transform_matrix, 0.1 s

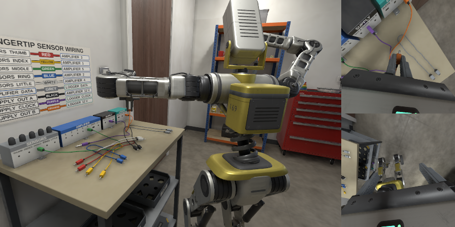R 290 -180 352, 0 0 -100, 0 -100 0, 110. L 409 462 135, 30 2 -95, 8 -100 0, 12. Base. Camera -596 425 388, 94 -20 -27, -20 -98 4
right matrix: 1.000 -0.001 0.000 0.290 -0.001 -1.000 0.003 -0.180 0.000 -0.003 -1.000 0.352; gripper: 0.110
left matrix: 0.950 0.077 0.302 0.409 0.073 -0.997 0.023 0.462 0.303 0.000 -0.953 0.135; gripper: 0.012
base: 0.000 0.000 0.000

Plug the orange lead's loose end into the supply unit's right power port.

right matrix: 1.000 -0.001 -0.001 0.290 -0.001 -1.000 0.002 -0.180 -0.001 -0.002 -1.000 0.352
left matrix: 0.875 0.389 0.287 0.438 0.371 -0.921 0.119 0.480 0.311 0.002 -0.950 0.125; gripper: 0.000
